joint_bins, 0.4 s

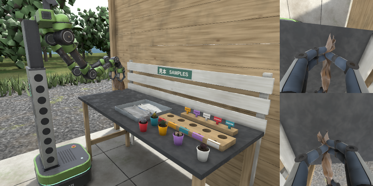R joints -17 29 85 -11 -74 -164, 674 -59 961, 0 1 -100, -100 -1 0, 0, tips 0 -4 140, 12 8 144, -12 8 144. L joints -12 26 88 -8 -76 -168, 669 115 960, -1 0 -100, 100 2 -1, 0, tips 0 6 141, 12 -8 144, -12 -7 144. Torso joints 654. Base. Camera -306 -1740 1320, 57 78 -25, 81 -59 -1

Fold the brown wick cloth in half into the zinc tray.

126 122 146 127 116 127 0 128 128 128 128 128 128 128 128 128 127 123 145 127 116 128 1 128 128 128 128 128 128 128 128 128 128 128 128 128
